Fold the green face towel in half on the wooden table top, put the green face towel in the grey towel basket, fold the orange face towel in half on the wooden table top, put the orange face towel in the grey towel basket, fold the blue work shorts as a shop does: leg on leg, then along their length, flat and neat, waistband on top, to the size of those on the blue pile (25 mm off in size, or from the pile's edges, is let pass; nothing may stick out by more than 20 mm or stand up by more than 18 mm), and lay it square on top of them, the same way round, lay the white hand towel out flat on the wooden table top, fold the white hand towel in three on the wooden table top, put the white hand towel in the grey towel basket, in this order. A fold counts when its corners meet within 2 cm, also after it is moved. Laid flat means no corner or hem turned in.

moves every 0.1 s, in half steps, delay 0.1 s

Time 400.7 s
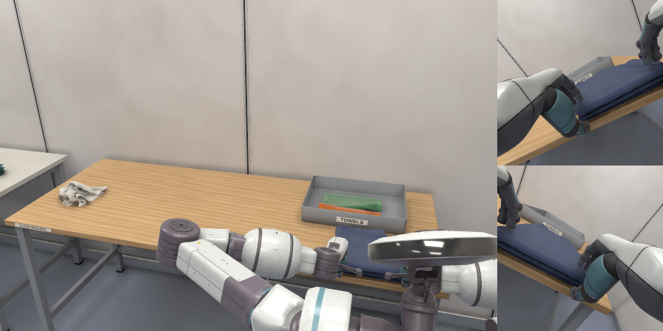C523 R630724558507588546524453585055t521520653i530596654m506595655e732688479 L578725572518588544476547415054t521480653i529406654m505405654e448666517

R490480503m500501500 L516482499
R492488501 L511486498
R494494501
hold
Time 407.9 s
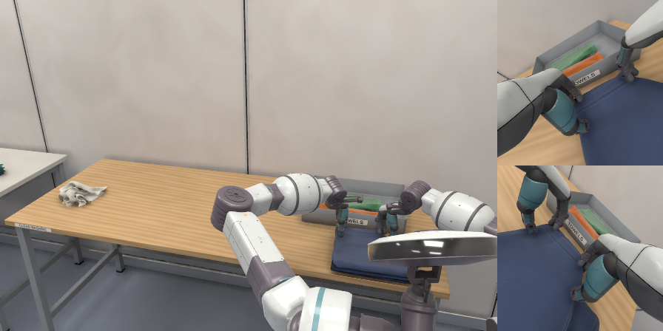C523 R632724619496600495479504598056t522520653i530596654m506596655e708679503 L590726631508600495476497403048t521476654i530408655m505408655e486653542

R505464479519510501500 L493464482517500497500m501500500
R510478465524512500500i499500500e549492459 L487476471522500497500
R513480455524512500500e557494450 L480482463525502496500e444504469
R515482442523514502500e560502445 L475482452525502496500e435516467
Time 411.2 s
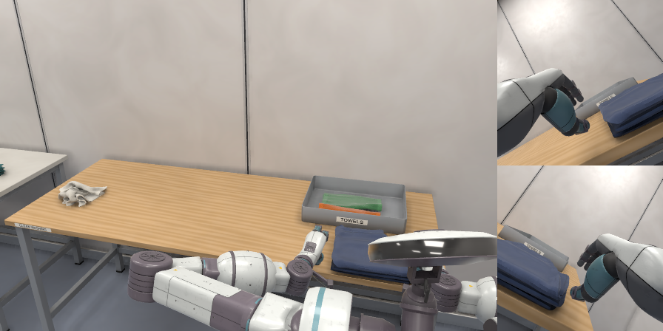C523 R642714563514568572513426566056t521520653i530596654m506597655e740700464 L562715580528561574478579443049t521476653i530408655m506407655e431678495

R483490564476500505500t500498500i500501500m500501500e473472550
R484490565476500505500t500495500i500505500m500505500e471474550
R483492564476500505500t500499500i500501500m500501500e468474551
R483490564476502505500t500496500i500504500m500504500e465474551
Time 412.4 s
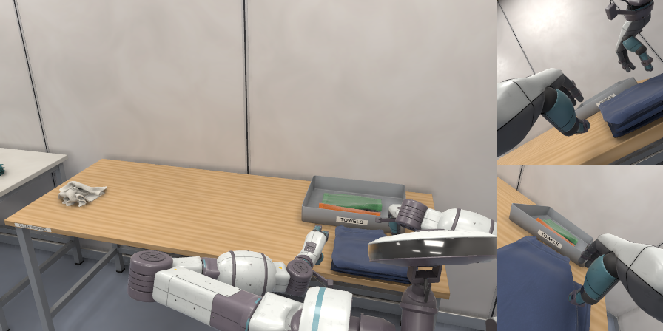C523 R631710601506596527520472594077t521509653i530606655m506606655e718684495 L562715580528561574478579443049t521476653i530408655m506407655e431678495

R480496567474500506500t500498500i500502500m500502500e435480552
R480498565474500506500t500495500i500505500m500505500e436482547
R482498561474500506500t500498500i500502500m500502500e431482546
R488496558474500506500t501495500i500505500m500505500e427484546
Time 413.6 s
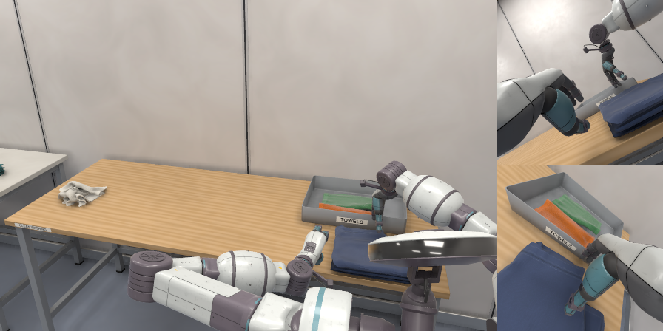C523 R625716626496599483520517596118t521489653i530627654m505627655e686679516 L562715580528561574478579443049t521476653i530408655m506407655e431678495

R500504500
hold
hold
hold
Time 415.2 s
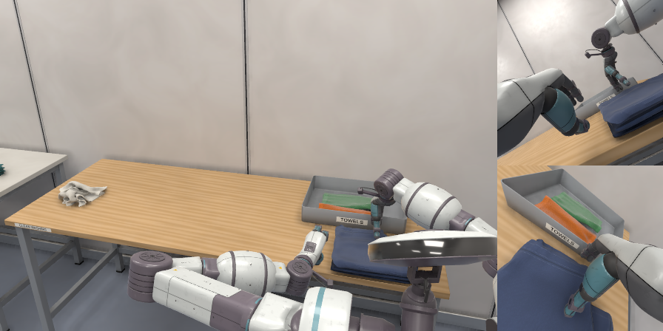C523 R623722626497599487523514596119t521487652i530629654m505629654e687683515 L562715580528561574478579443049t521476653i530408655m506407655e431678495

R498520499
R500520497
R501516498
R502510501
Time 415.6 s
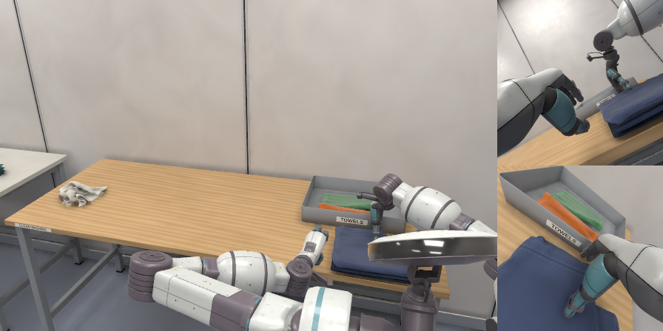C523 R623726626497599487524513596119t521487652i530629654m505629654e688684515 L562716580528561574478579443049t521476653i530408655m506407655e431678495

R502508501
hold
hold
hold
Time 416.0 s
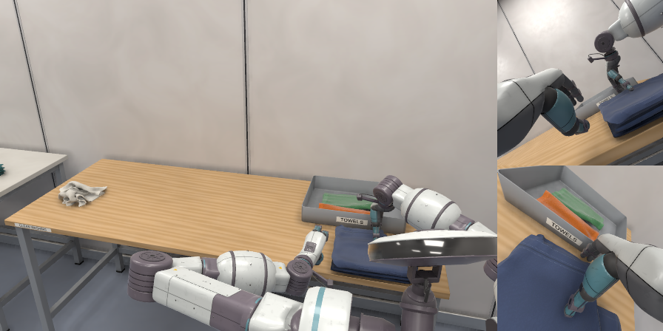C523 R623727626497599487523513596119t521487652i530629654m505629654e688685515 L562715580528561574478579443049t521476653i530408655m506407655e431678495

R498500499
R498500496
R499500494
R499500494
R498500493
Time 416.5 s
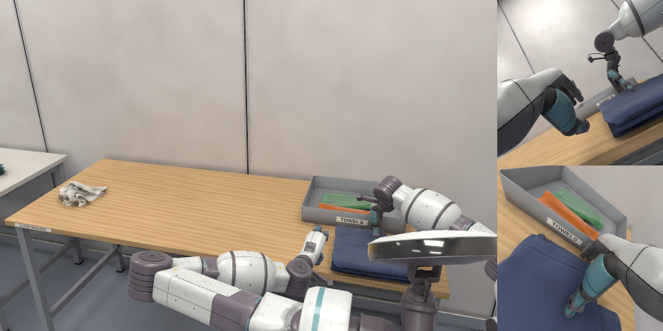C523 R623727625497599488523513596119t521487652i530629654m505629654e689685515 L562715580528561574478579443049t521476653i530408655m506407655e431678495

R498500493
R499500492
R499500492
R498500493
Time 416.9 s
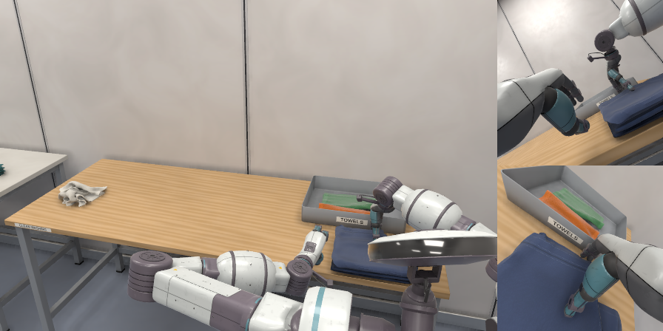C523 R623727624497599488523513596119t521487652i530629654m505629654e689686514 L562715580528561574478579443049t521476653i530408655m506407655e431678495

R498500496
R498500496
hold
R500500497
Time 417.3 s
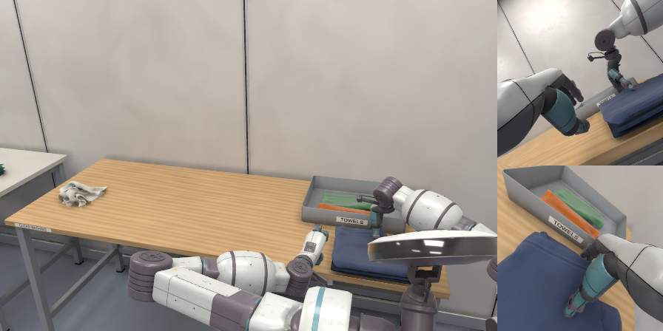C523 R623727623497599488524513596119t521487652i530629654m505629654e690686514 L562716580528561574478579443049t521476653i530408655m506407655e431678495

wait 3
R498500499
hold
R498500496
R498500493
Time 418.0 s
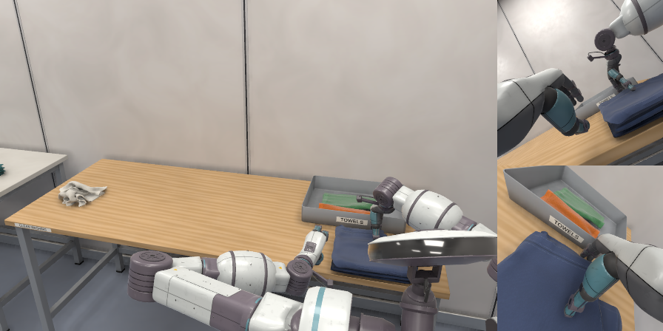C523 R622727622497599487523513596119t521487652i530629654m505629654e690686514 L562715580528561574478579443049t521476653i530408655m506407655e431678495

R499500492
R499498494
R499498494
R499500494
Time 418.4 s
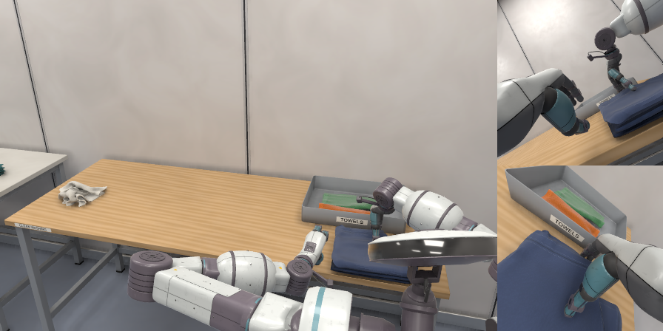C523 R622727621497599488523513596119t521487652i530629654m505630654e691686513 L562715580528561574478579443049t521476653i530408655m506407655e431678495

R499500494
hold
hold
hold
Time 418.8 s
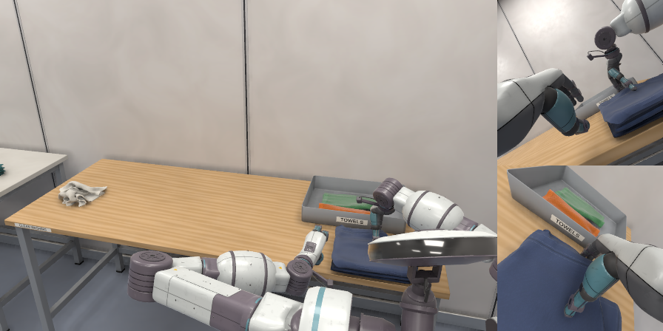C523 R622727620497599488523513596119t521487652i530629654m505630654e692686513 L562715580528561574478579443049t521476653i530408655m506407655e431678495

R502500511
R506498522
R507494525
R505486521e487486508
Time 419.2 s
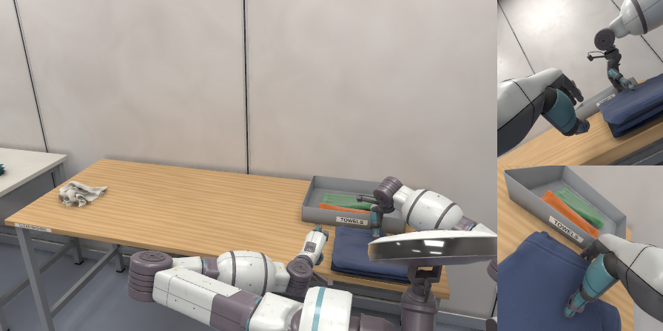C523 R623727623497599487524513596119t521487652i530629654m505630654e690686514 L562715580528561574478579443049t521476653i530408655m506407655e431678495

R503468512e495476504
R505452506t500501501i500498501m500498501e498470503
R508448499506500499500t500502501i500495502
R510454493512500497500t500506502i500493502m501497501
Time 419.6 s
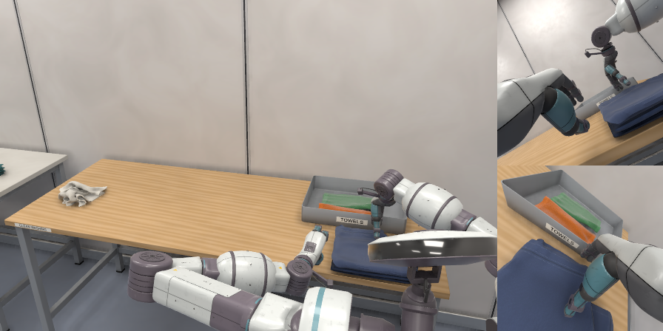C523 R623720625497599488523513596119t521488652i530628654m505629654e689682515 L562715580528561574478579443049t521476653i530408655m506407655e431678495

R518458486518500496500t500503501i500496501m500497500
R523462479521500495500t500503501i500501500m501500500
R529470474522500494500t500508502i500499500m500499500
R528478471521500495500t500501500i500500499m500498500
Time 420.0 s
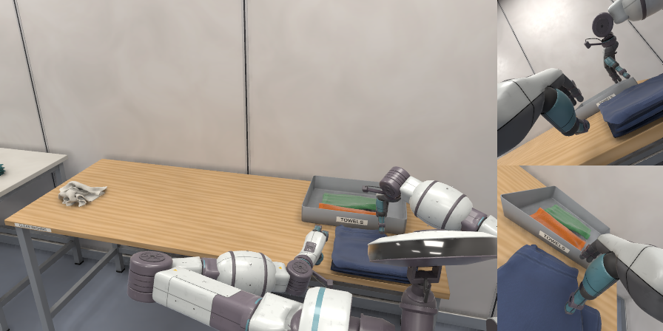C523 R628711622500600501524499597113t521492654i530624655m506626655e696679511 L562715580528561574478579443049t521476653i530408655m506407655e431678494

R528488471517498497500t500501499i500497499m500496499e553500465
R529494474514496498500i500498499m500495500
R527496473514494498500t500501499i500496500m500495500
R526498472514494498500t500504500i500495500m500495500
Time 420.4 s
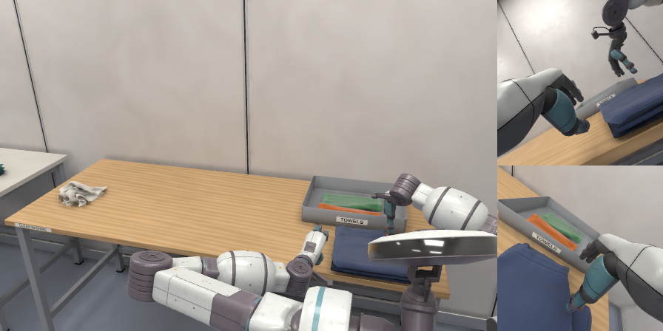C523 R634708617503599514522486597106t522495653i530621654m506622654e707679504 L562715580528561574478579443049t521476653i530408655m506407655e431678494

R528496471513494499500t500505500i500495500m500495500
R530498470513494499500t500505500i500495500m500495500
R529498467513494499500t500504500i500496500m500495500
R528498466514494498500t500505500i500495500m500495500e547506455
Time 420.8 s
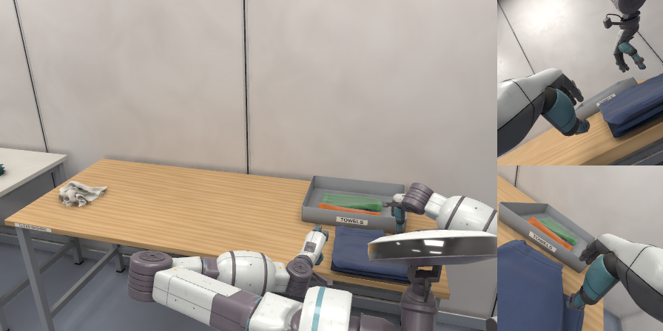C523 R640708611503597524517475595095t522500653i530614655m506616655e717682496 L562715580528561574478579443049t521476653i530408655m506407655e431678495

R528498466514494498500t500505500m500495500
R528498466514494498500m500499500
R529498464513494499500t499500500i500499500m500499500
R530500462513494499500t500503500i500496500m500496500
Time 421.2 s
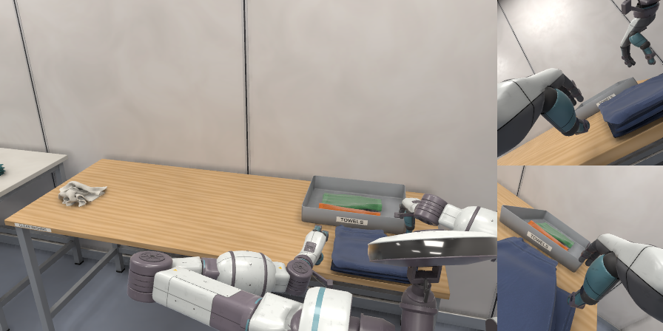C523 R645707605503594535513465593085t522505653i530610655m506612655e726684487 L562715580528561574478579443049t521476653i530408655m506407655e431678494

R531502461511494498500t500504500m500495500
R531500461514494498500i500495500m500495500e541508443
R531500458514494498500t500504500i500496500m500495500
R532502456513494499500t500504500i500495500m500495500
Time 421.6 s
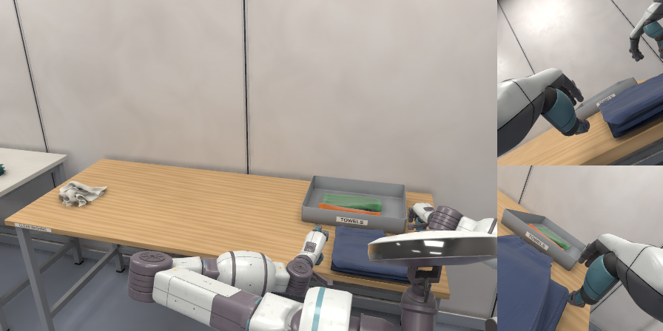C523 R651707598503590543509457590078t522508653i530606655m506607655e735687476 L562716580528561574478579443049t521476653i530408655m506407655e431678494

R532502456513494499500t500504500m500496500
R532500456513494499500t500504500i500496500m500496500
R528500458511494498500t500504500
R524500463511494498500t500504500i500497500
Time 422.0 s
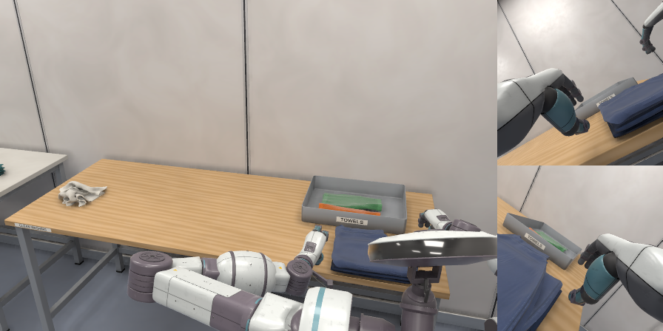C523 R658706588501585553504447585068t522513653i530601655m506601655e743690462 L562715580528561574478579443049t521476653i530408655m506407655e431678494

R518504471508496499500t500510499i500493499m500496499e520502455
R514502481506498499500t500501500i500499500m500499500
Rt500503500i500498500m500498500
Rt500497500i500503500m500501500
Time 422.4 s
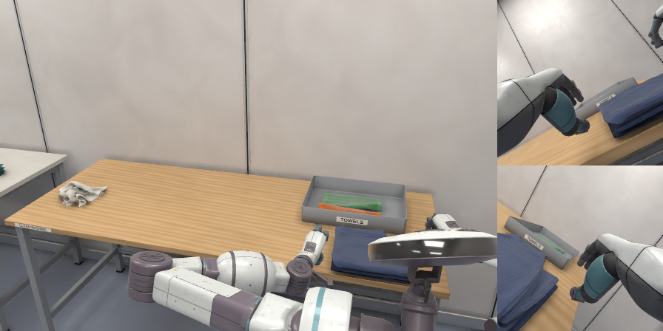C523 R662706583501582558501442582059t522519653i530597654m506599654e747691453 L562715580528561574478579443049t521476653i530408655m506407655e431678494

R500502500i500502500
Rt500498500
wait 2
R496500502496502502500t500501500m500499500 L506498505494498501500
R492498501493504502500t500502500i500498500 L512496511489496502500m500501500
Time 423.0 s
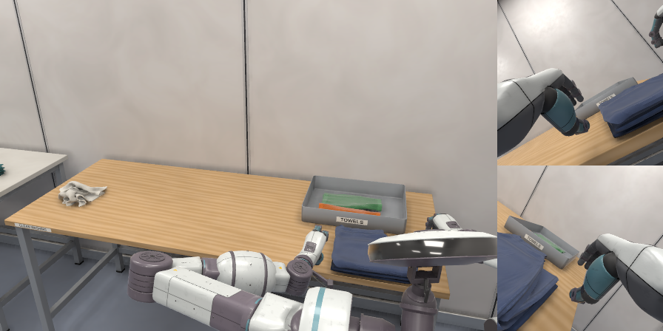C523 R662707583501582557501443582062t521517653i530599654m506599654e747691452 L562715580528561574478579443049t521476653i530408655m506407655e431678495

R486498502489506505500t500503500i500499500m499500500 L521492518482494501500
R482498504486510505500t500507500i500496500m500499500 L526490522477492501500t500499500i499501500m500502500
R481498506485510507500t500502500i500498500m500497500 L530488524476490502500
R482498504484510505500t500503500i500498500m500499500 L528490526475490504500t500498500i500502500
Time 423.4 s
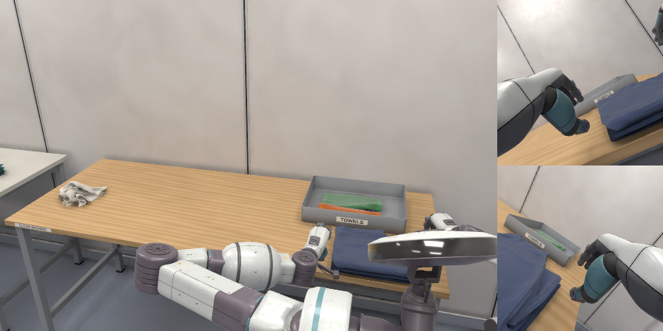C523 R659706583501586551507449586058t521520653i530597654m506599654e745690457 L565714583525570567480572433048t521476653i530408655m506408655e436675501

R480498503484510505500t500508499i500494500m500496500 L528490526475490504500
R480496503484510505500t500501500i500497500m500498500 L530488524473490503500m500501500
R479498505485510507500i500499500m500499500 L530488524474490501500
R479498505485512507500t500503500i500498500m500498500e480482537 L528488526476490502500t500499500i500501500m500502500
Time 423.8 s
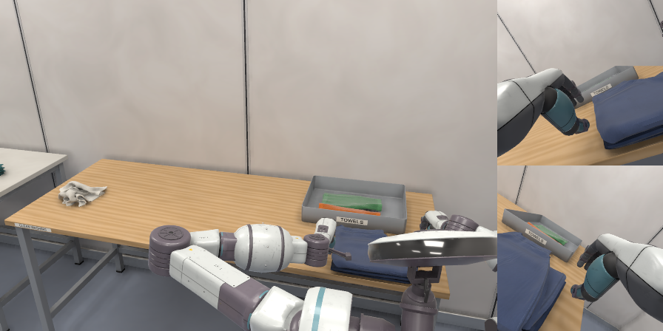C523 R655706583500591541515459590048t522526653i530592654m506595654e742688465 L571713588519582555484557420045t521475654i530410655m506409655e444667512

R480498503484512505500t500500501i500499500m500498500 L528490526475490504500
R480498503484510505500t500502500m500499500 L528488526475490504500t500498500i500502500e545468540
R482500504484510505500t500507499i500495499m500497500 L528490526475490504500
R482498504485510507500t500502500i500498500 L527490527476490502500t500498500m500501500
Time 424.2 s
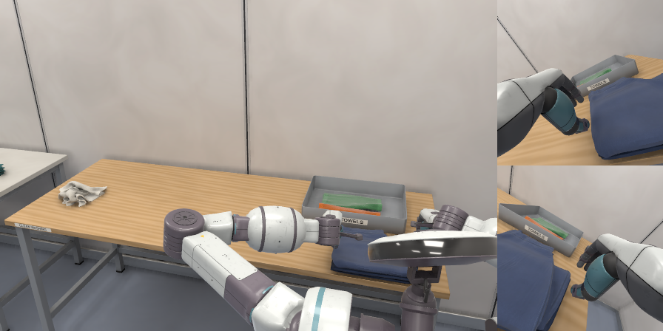C523 R651706583498595531524471593047t521525653i530591654m506593654e737685473 L576711592514591540490542410043t521474654i530411655m506411655e453660521

R482498504485510507500i500500501m500500501 L530488527476490502500
R480500503484510505500t500503500i500498500m500499500 L528490526474490501500t500498500i500501500m500502500
R481498506484510505500t500499500i500499500m500499500 L528490526476490502500
R481498506484510505500t500501500i500497500m500495500 L527492527476490502500i500502500
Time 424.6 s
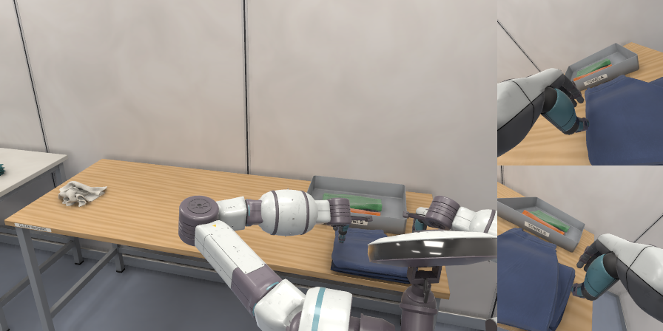C523 R647706584496598520532482593042t521528653i530590655m506592655e732683480 L582710597510597524496524403040t522472654i530412655m506412655e464653528

R482500504486510505500t500502500i500498500m500499500 L525492523478492503500
R486500502489508505500t500508498i500495499m500498499 L522492521480494503500
R487500501490506503500t500501500i500499500m500498500 L517494515486494502500e531492518
R493498502493504502500t500501500i500499500m500498500 L512496511490496500500e521498513
